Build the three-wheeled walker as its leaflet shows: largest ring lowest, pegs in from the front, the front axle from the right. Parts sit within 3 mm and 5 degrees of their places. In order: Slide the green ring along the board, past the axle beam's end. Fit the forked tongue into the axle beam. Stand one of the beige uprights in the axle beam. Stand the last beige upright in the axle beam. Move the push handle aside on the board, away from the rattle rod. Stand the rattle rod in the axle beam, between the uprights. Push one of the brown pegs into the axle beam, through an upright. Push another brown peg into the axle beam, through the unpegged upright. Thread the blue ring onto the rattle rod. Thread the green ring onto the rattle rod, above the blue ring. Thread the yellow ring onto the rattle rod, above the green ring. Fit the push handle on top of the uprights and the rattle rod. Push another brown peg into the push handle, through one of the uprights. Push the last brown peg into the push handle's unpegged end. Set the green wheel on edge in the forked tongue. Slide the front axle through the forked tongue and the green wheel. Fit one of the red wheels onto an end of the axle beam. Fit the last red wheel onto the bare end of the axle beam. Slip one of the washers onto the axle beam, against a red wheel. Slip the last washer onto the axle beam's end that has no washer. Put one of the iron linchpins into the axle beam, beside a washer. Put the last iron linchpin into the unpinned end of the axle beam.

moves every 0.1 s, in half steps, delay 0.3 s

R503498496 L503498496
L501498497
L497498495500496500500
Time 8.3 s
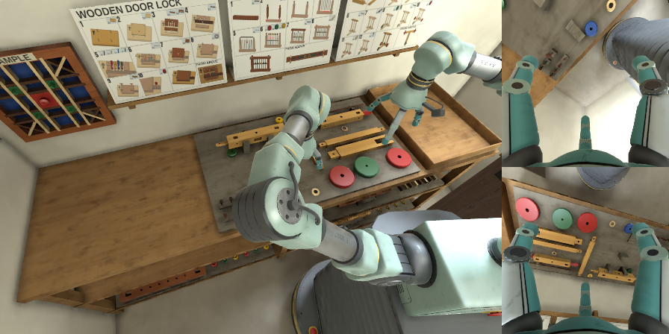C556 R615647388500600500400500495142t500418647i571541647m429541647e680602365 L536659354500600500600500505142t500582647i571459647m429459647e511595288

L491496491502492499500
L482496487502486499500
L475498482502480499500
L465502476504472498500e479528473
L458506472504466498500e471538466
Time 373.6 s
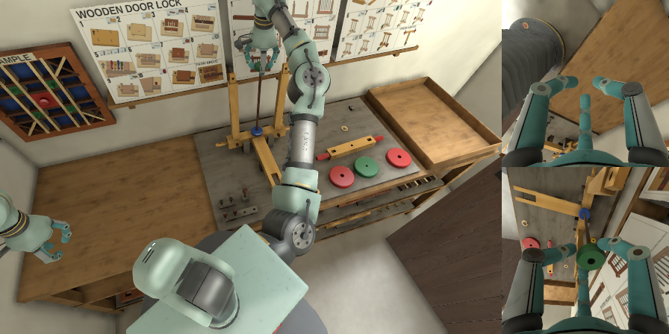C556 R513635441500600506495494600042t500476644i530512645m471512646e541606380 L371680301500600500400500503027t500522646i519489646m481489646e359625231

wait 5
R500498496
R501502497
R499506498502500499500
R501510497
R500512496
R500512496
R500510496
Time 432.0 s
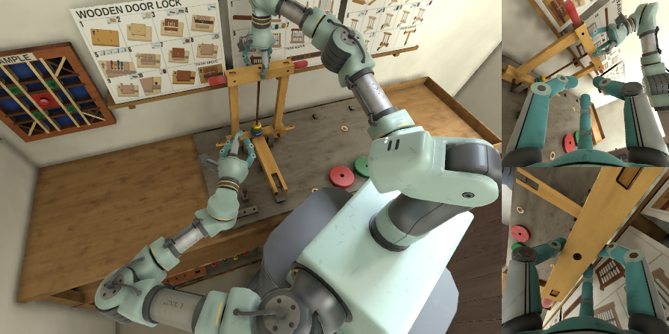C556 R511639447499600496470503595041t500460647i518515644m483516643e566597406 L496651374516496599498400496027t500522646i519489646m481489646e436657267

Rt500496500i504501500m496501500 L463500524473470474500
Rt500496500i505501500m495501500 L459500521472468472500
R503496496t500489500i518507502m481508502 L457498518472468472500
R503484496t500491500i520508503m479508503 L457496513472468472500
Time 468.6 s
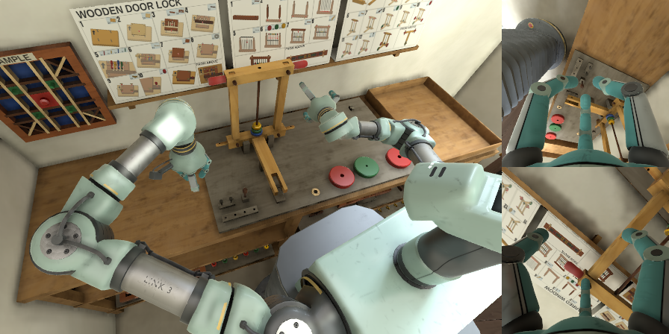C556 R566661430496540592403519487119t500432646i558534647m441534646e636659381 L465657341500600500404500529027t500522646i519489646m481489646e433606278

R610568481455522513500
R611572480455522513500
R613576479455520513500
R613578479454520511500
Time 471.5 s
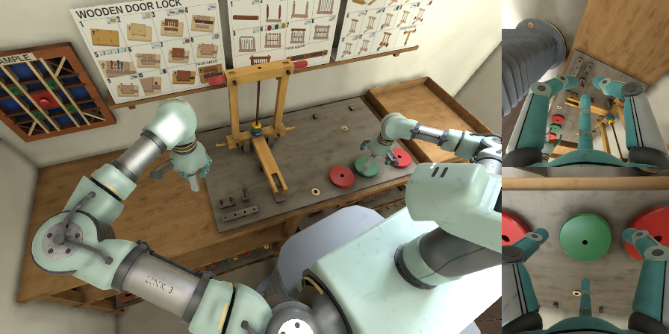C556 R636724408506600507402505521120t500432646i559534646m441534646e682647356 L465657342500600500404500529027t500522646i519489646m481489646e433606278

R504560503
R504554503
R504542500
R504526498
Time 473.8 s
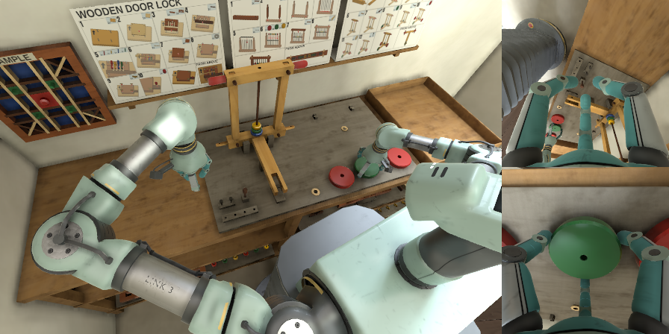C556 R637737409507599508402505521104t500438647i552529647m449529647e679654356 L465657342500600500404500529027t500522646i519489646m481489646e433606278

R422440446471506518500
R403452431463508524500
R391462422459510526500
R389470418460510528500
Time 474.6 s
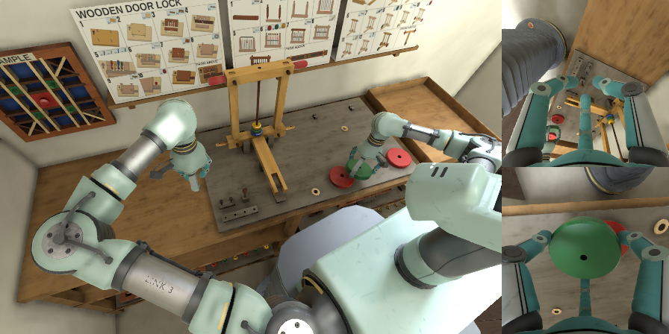C556 R615722393489598482404494527104t500438647i552529647m449529647e676652360 L465657342500600500404500529027t500522646i519489646m481489646e433606278

R397496421463514533500e470552500
R399500424464514535500e471560493
R400502426464514535500
R401506432467514536500
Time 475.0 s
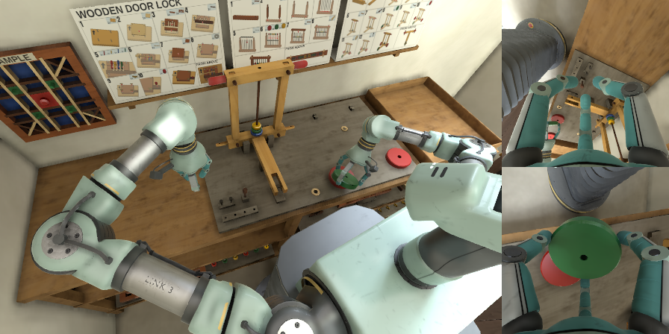C556 R597720380471588464408485536104t500438647i551529647m449529647e672658361 L465657342500600500404500529027t500522646i519489646m481489646e433606278

R403508436467514536500
R406510441468514537500
R408512447468516537500
R409514453469516539500
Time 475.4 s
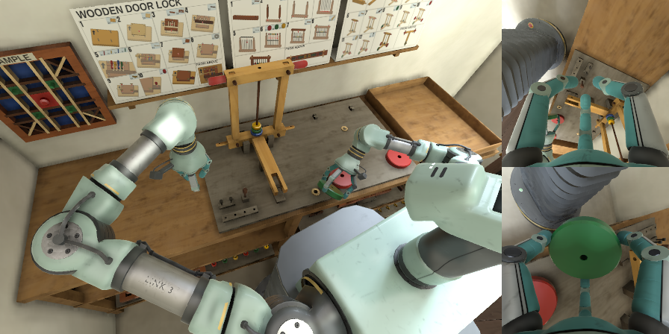C556 R581720368452573451415476547104t500438647i551529647m448529647e667668359 L465657342500600500404500529027t500522646i519489646m481489646e433606278

R412516458470516538500
R413516464471514540500m524489498
R417518471471514540500
R419518479473512539500
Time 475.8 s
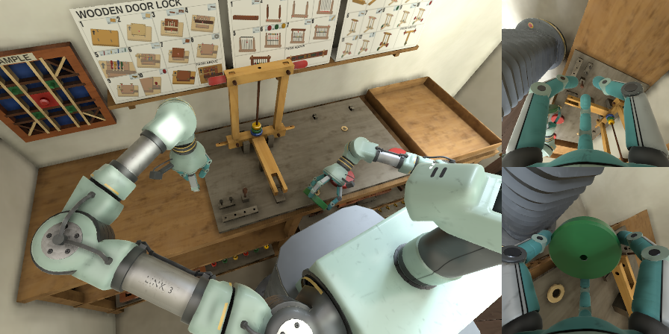C556 R565722360435551444425469559104t500438647i551529647m448529647e661680354 L465657342500600500404500529027t500522646i519489646m481489646e433606278

R424516484474512536500
R440512489479510529500
R457508491484508522500
R477504494491504514500
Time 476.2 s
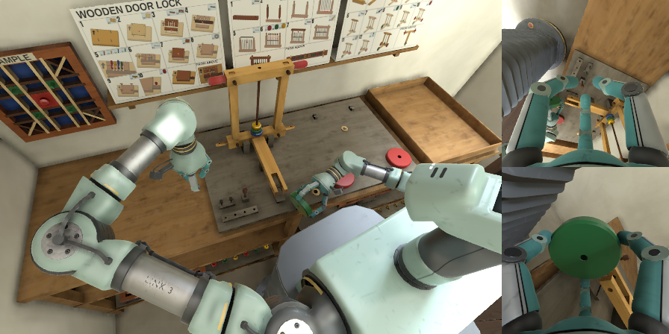C556 R551724356422526443437464569104t500438647i551529647m449529647e651692348 L465657342500600500404500529027t500522646i519489646m481489646e433606278

R489500497
hold
hold
hold
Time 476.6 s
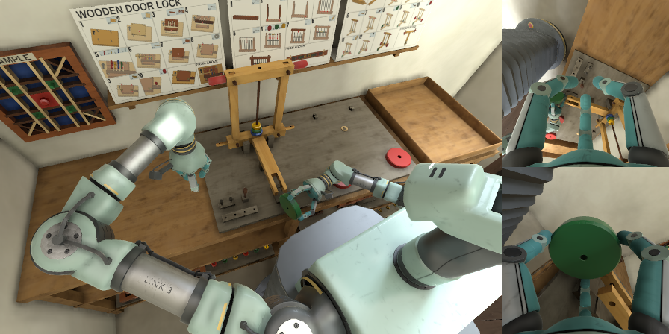C556 R544726355418512444444463574104t500438647i551529647m449529647e645697344 L465657341500600500404500529027t500522646i519489646m481489646e433606278

hold
hold
Ri476489498
R502498499
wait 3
R502496499
R502494504
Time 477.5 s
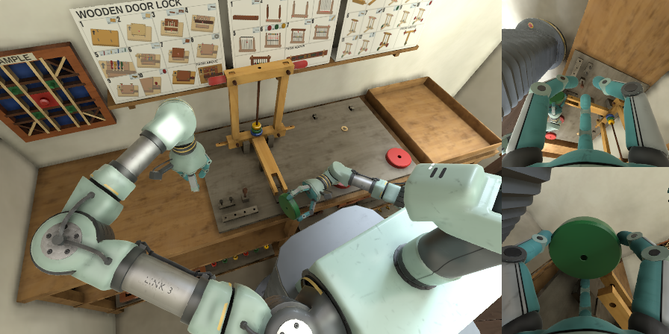C556 R544726355418511444445463574104t500438647i551529647m449529647e645697345 L465657341500600500404500529027t500522646i519489646m481489646e433606278

R503492505499502503500
R503492510
R503494510
R503494510499500503500
R504496512
R504496512
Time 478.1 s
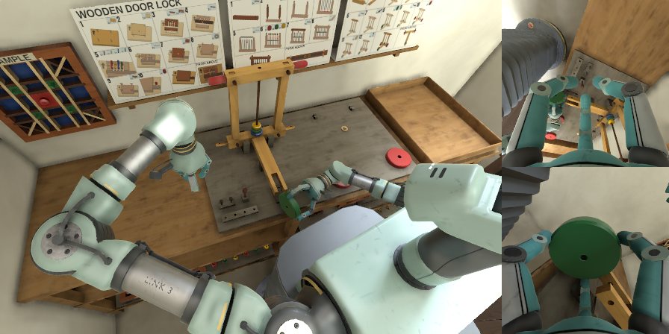C556 R544725356417510445445463575104t500438647i551529647m449529647e645697345 L465657341500600500404500529027t500522646i519489646m481489646e433606278

R503496514
R502496512
R500496509500504500500
R497498504500512500500
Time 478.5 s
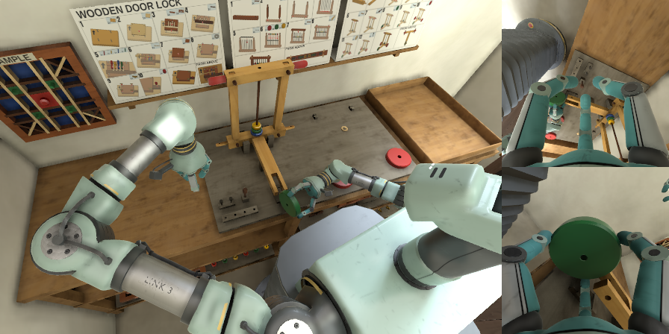C556 R545725358417509445446462575104t500438647i551529647m449529647e644697346 L465657342500600500404500529027t500522646i519489646m481489646e433606278

R494498501500518500500
R491498500500524500500
R488496499500526500500
R488496499500526500500
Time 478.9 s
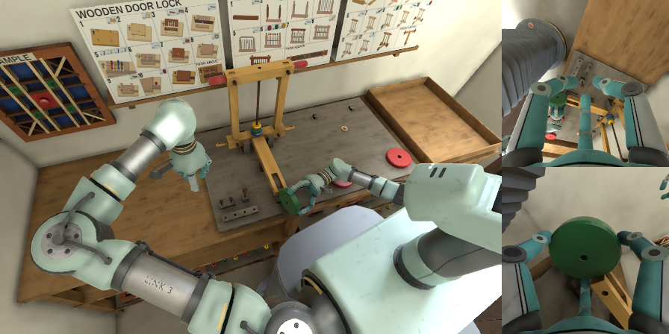C556 R544725360415509447448462577104t500438647i551529647m449529647e644697345 L465657342500600500404500529027t500522646i519489646m481489646e433606278

R487496500500524500500
R489498501500520500500
R490496503500518500500
R495496503
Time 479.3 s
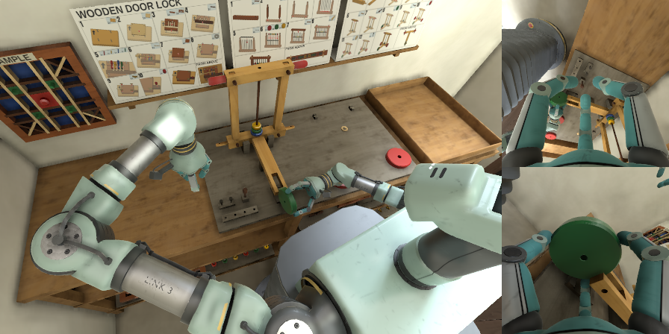C556 R542725360409509459459463583104t500438647i551529647m449529647e647699339 L465657341500600500404500529027t500522646i519489646m481489646e433606278

hold
hold
hold
R500498500
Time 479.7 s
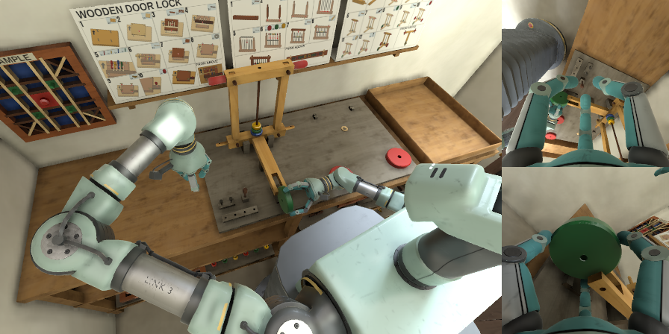C556 R541725361406510468467463587104t500438647i551529647m449529647e648700336 L465657341500600500404500529027t500522646i519489646m481489646e434606278

R497498508
R492496520
R488496533
R487498543500498500500
R486496550
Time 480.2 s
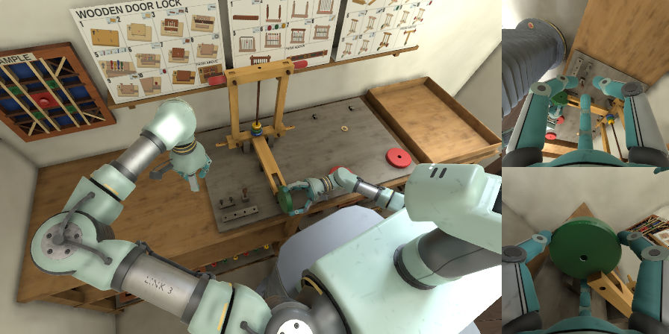C556 R540725362406510468467463587104t500438647i551529647m449529647e648700337 L465657341500600500404500529027t500522646i519489646m481489646e434606278

R486498550
R488500545
R489502535
R493504526
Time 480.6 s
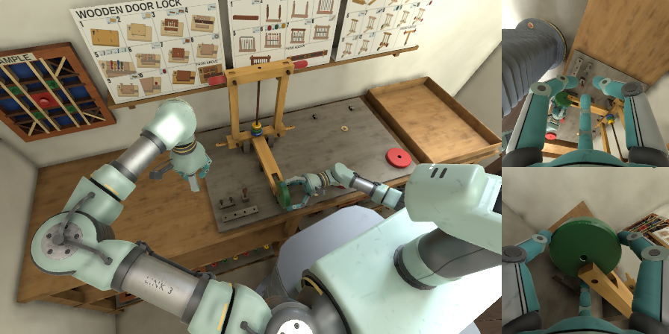C556 R538725369406509467466463586104t500438647i551529647m449529647e642700342 L465657342500600500404500529027t500522646i519489646m481489646e434606278

R496506518
R498504510
hold
hold
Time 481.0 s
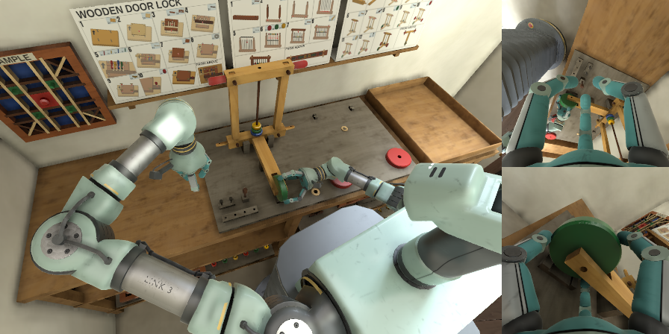C556 R536726375406509467466463586104t500438647i551529647m449529647e638699346 L465657342500600500404500529027t500522646i519489646m481489646e433606278

Rm525490498
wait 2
R500498500t500508500i488494500m512494500
Rt500499500i499500500m500499500
Rt500498500i501501500m499501500
Rt500498500i502502500m498502500
Rt500497500i503502500m497502500
Rt500496500i505503500m495503500
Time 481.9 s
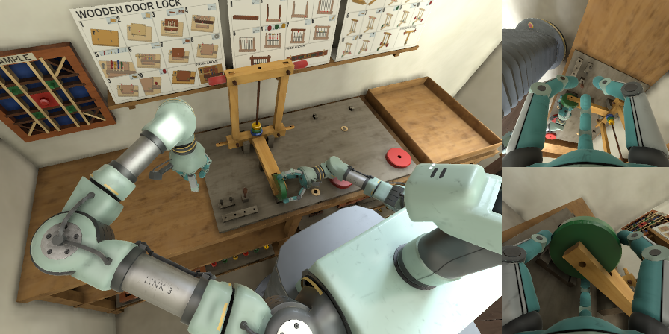C556 R536726376406510467466463586108t500436647i553530646m447530647e637699346 L465657341500600500404500529027t500522646i519489646m481489646e433606278

Rt500497500i504502500
Rt500499500
Rt500501500
hold
hold
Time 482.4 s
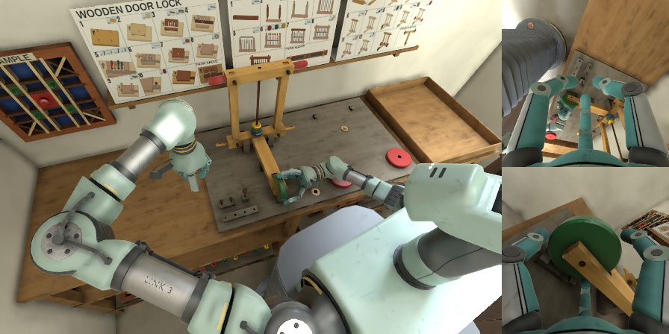C556 R536726376406510467466463586118t500433647i558533647m442533647e637699346 L465657341500600500404500529027t500522646i519489646m481489646e433606278

hold
R501498497
hold
R509498500
R522496504
R542492512
R559488517501498497500
R562478515503496492500t500509500i493496500m507496500
R552464509502494483500t500512500i489494500m510494500
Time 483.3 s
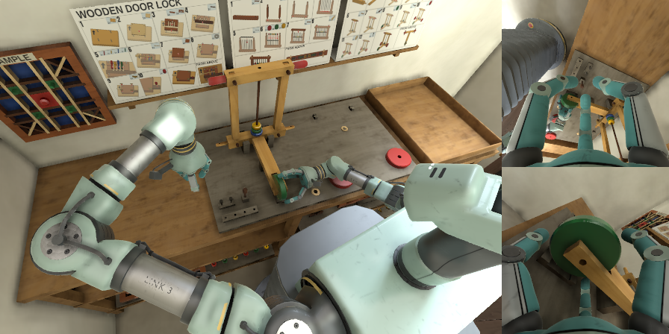C556 R538726377406510467466463586118t500433647i558533647m442533647e639699346 L465657341500600500404500529027t500522646i519489646m481489646e433606278

R533448498506490472500t500510500i489494500m510494500
R513436491507488462500t500506500i489494500m510494500
R497432486509486457500t500504500i489494500m510494500
R486430487510488454500t500504500i490494500m510494500
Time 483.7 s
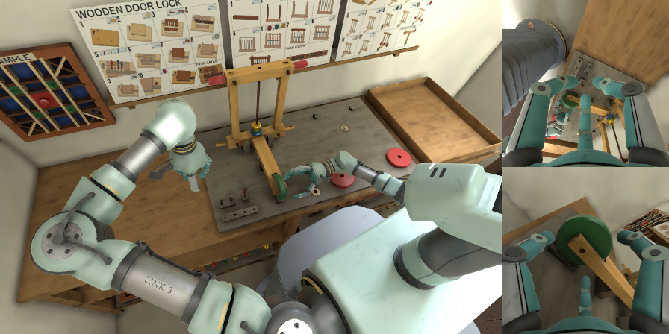C556 R547722379408517465461464585096t500444647i549528647m451528647e647693349 L465657342500600500404500529027t500522646i519489646m481489646e433606278

R480434488511490453500t500506500i490494500m510494500
R474436493513492452500t500508500i490494500m511494500
R468440494513494452500t500511500i489494500m511494500
R462446497515496451500t500512500i489494500m511494500
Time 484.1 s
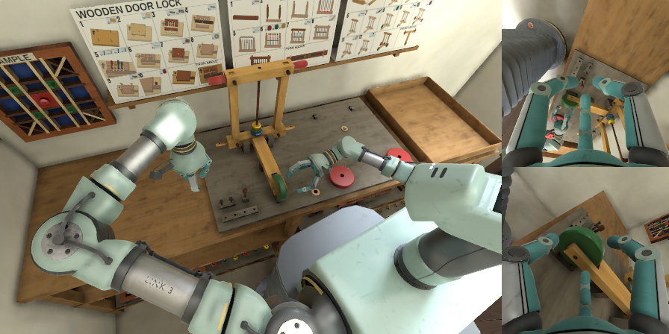C556 R546713377418541460447472580074t500449647i536521647m463521647e652681360 L465657342500600500404500529027t500522646i519489646m481489646e433606278

R456452498515498451500t500512500i489494500m511494500
R451458501515502451500t500512500i495497500m505497500
R446464501516504453500t500513500i496497500m505497500
R442470501518508452500t500503499i496498498m504497498
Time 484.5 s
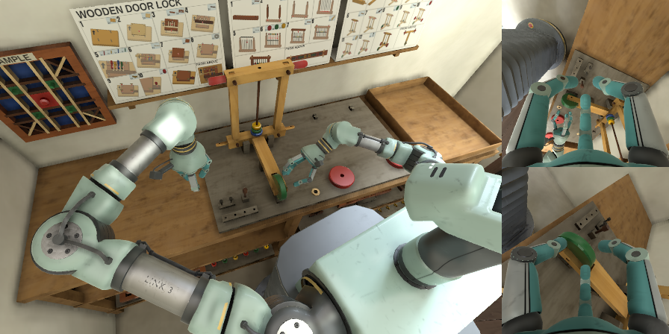C556 R541705377433564462438481576045t500464647i524514647m476514647e646670372 L465657342500600500404500529027t500522646i519489646m481489646e433606278

R436476500518510452500t500510496i484491493m517490493
R431482498516512453500t500502499i498499499m502499499
R429490494516514453500t500511497i491495496m509495496
R427498491514516454500t500498502i507504503m493505503
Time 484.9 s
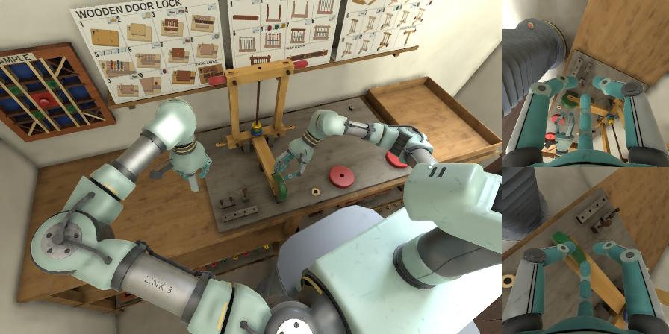C556 R532701377451582470437491577025t500475645i516509644m484509645e630660382 L465657342500600500404500529027t500522646i519489646m481489646e433606278

R425504487515520456500t500501500i499500500m501500500
R424512484513522457500t500497502i507504503m493504503
R423518479512524458500i505503502
R423524475510526459500
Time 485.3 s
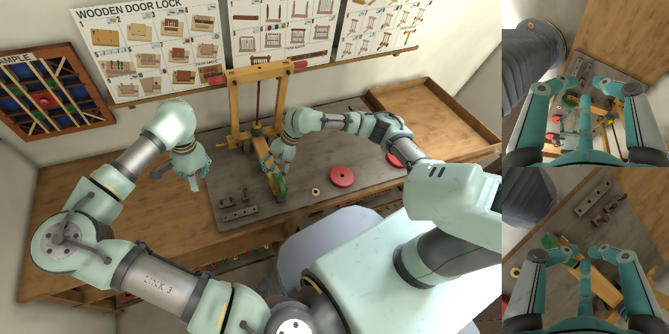C556 R521701377472594480442500581020t500479645i514508644m486508644e608650387 L465657341500600500404500529027t500522646i519489646m481489646e433606278

R425530469510528459500i502501501e345478455
R427534464508528460500
R437534466506526465500
R451528472505520475500
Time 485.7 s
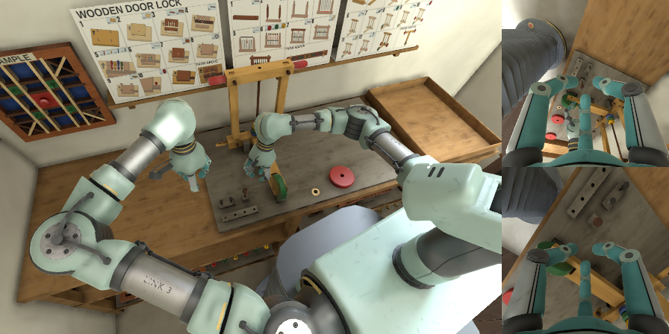C556 R509705374493599488455508589027t500478646i519511646m482511646e583643384 L464657341500600500404500529027t500522646i519489646m481489646e433606278

R470518482503514485500
hold
hold
hold
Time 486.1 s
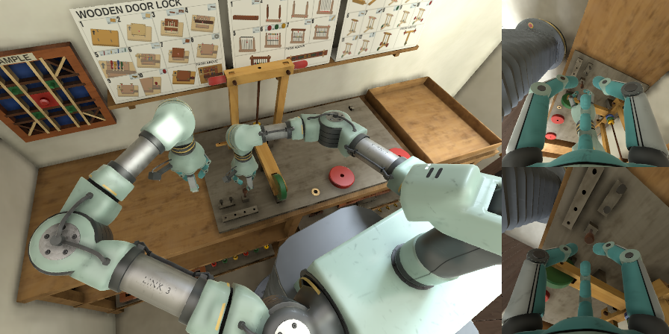C556 R500710369509599491468512594028t500478646i519511646m482511646e565643375 L464657341500600501404500529027t500522646i519489646m481489646e434606278

hold
hold
R501514497
R503530496
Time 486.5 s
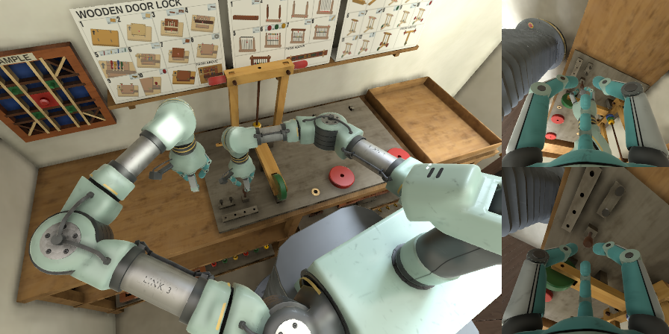C556 R499711369510599491469512594028t500478646i519511646m482511646e564643374 L465657341500600500404500529027t500522646i519489646m481489646e434606278

R504546498501500497500
R506552499
R504546500
R504534498
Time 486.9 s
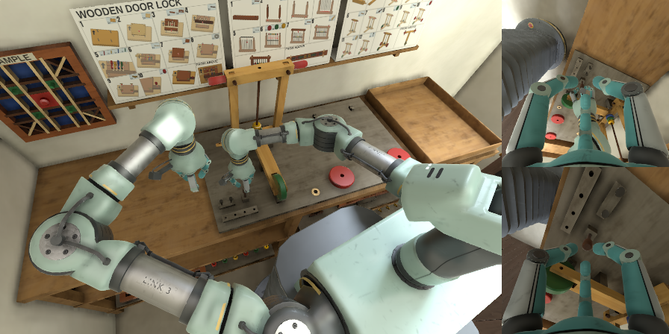C556 R499715369510599491469512594028t500478646i519511646m482511646e563645373 L464657341500600501404500529027t500522646i519489646m481489646e433606278

R504518498
hold
hold
R504498498t500503500i497498500m503498500
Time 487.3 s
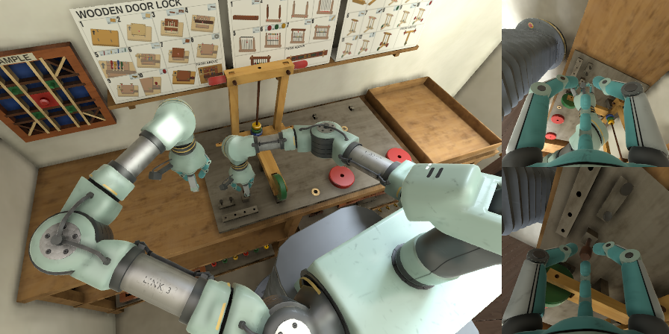C556 R499721369511599491469512594028t500478646i519511646m482511646e562649371 L464657341500600500404500529027t500522646i519489646m481489646e434606278

Rt500504500i496498500
Rt500504500i496498500m503498500
Rt500504500i496497500m504498500
Rt500504500i496497500
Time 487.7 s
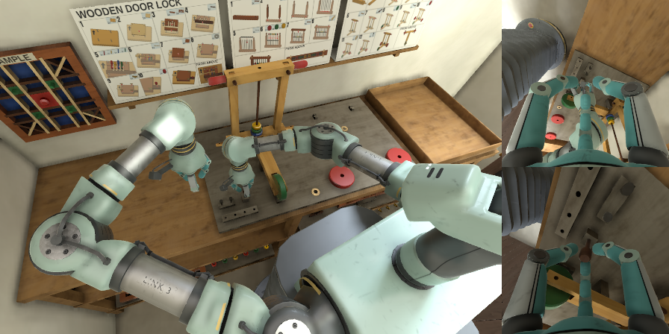C556 R499722369511599491469512594023t500480646i517510647m483509646e562650371 L464657341500600501404500529027t500522646i519489646m481489646e434606278

Rt500502500i498499500m501499500
Rt500503498i495497497m504497497
Rt500507496i490494494m510494494
Rt500510495i486492492m514493493
Ri487493493
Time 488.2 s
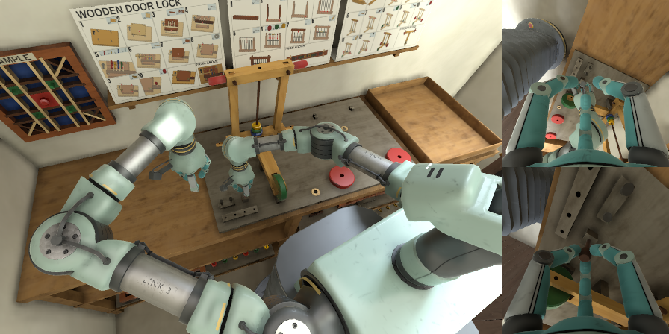C556 R499722369511599491469512594017t500483647i514508647m485508647e562650371 L464657341500600501404500529027t500522646i519489646m481489646e434606278

Rm512494494
hold
hold
hold
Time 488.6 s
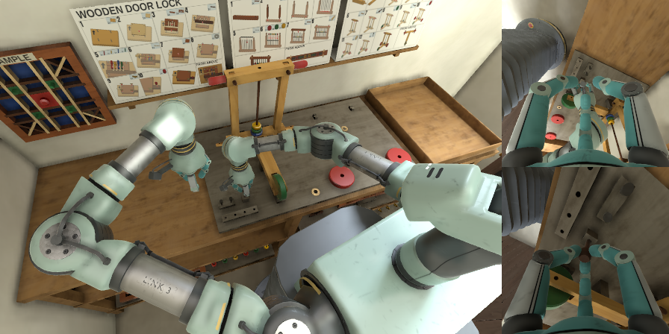C556 R499722369511599491469512594015t500484646i513508646m486507646e562650371 L464657341500600501404500529027t500522646i519489646m481489646e434606278

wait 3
R505484497
R505470497
R504456498
R504448498
R504444500499500503500
R507442501499500507500
R513446507501500520500
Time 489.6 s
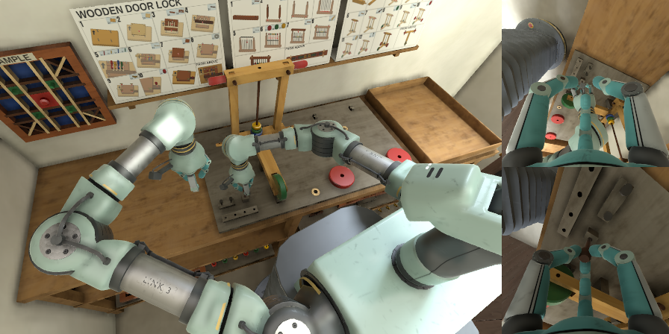C556 R499718369511599491469512594015t500484646i513508646m486507646e563646373 L464657341500600500404500529027t500522646i519489646m481489646e434606278

R522450511503502532500
R529454516506502542500
R534456518507502548500
R539460518508500550500
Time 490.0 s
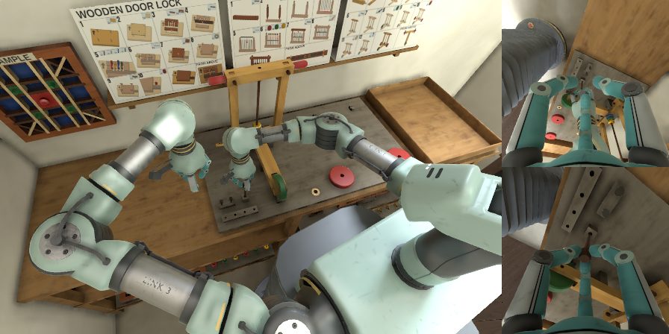C556 R500709369505599491469510594015t500484646i513508646m486507646e569642378 L464657341500600501404500529027t500522646i519489646m481489646e434606278

R543462518510500549500
R550466517513498550500
R554468517514498549500
R561474517514498549500e638560500
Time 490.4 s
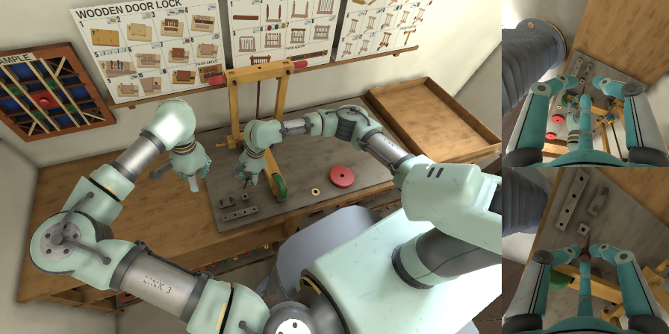C556 R504703372480598496469498595015t500484646i513508646m486507646e589645385 L465657341500600501404500529027t500522646i519489646m481489646e433606278

R566476517516498548500
R571482519518496547500
R576486519523496547500
R579492517524494546500
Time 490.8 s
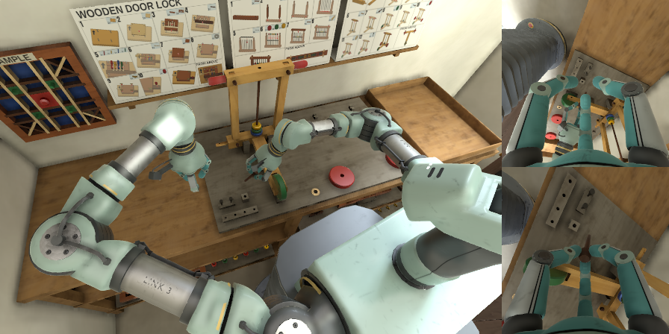C556 R512698375454589502470482594015t500484646i513508646m486507646e611653387 L464657341500600501404500529027t500522646i519489646m481489646e433606278

R583496515526492545500
R585500516527490542500
R588506517529488541500
R590512516530486540500
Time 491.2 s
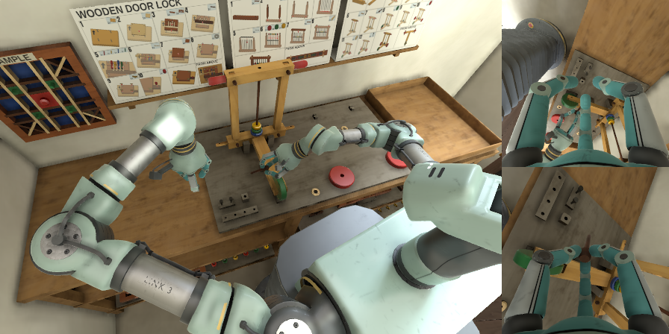C556 R523696379433573511475464590015t500484646i513508646m486507646e635662380 L465657341500600501404500529027t500522646i519489646m481489646e433606278

R589518514529484539500
R588524512531482538500
R585530512532480535500
R582534509534478534500
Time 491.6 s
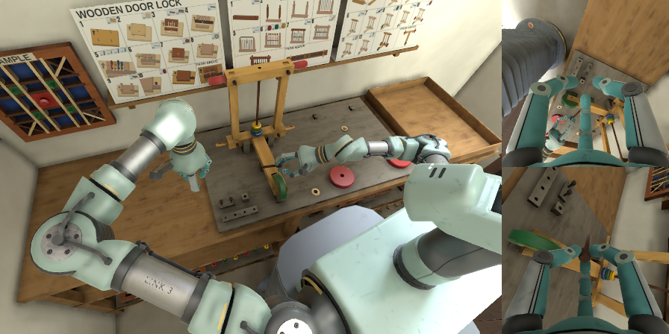C556 R536697382417554515480446582015t500484646i513508646m486507646e658664369 L465657341500600501404500529027t500522646i519489646m481489646e433606278

R577540509535476531500
R573544509534472530500
R565550508532470526500
R556556504530466523500
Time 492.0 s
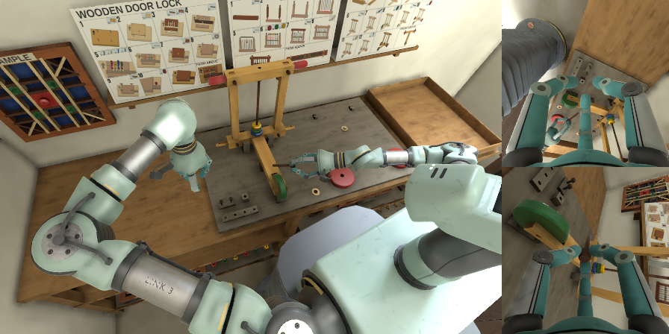C556 R549702384407535514483429568015t500484646i513508646m486507646e671659362 L465657341500600501404500529027t500522646i519489646m481489646e434606278

R547560500529464521500
R537564497528460519500
R528568497526458516500
R518568495523458513500
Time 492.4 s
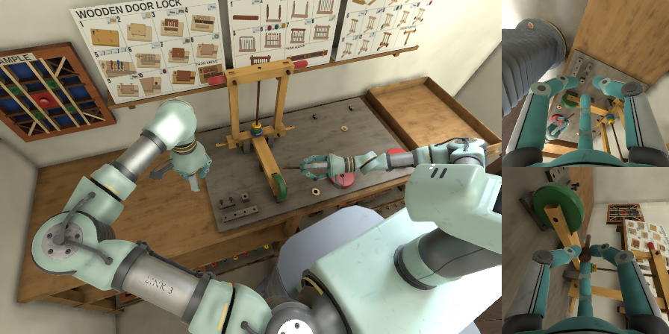C556 R559710386402520503485416551015t500484646i513508646m486507646e670656364 L465657342500600500404500529027t500522646i519489646m481489646e434606278

R509564495519460510500
R504550495515468508500
R502536495512478505500
R502518495506488503500
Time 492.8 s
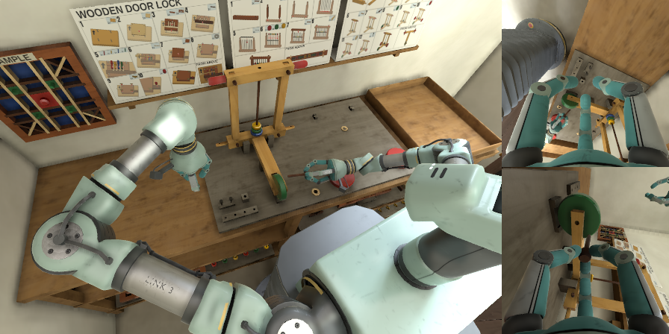C556 R564721385402512483483408535015t500484646i513508646m486507646e660664368 L465657342500600500404500529027t500522646i519489646m481489646e434606278

hold
R501500497
hold
hold
